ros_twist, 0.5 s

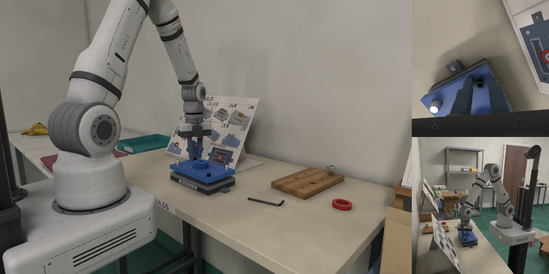R 481 96 71, 0 0 -100, 88 -47 0, 21. Camera -190 -587 344, 71 67 -21, 68 -73 -2

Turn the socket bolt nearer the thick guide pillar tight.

twist: {linear: {x: -0.001, y: 0.000, z: 0.000}, angular: {x: 0.00, y: 0.00, z: 0.58}}
gripper: {position: 0.000}
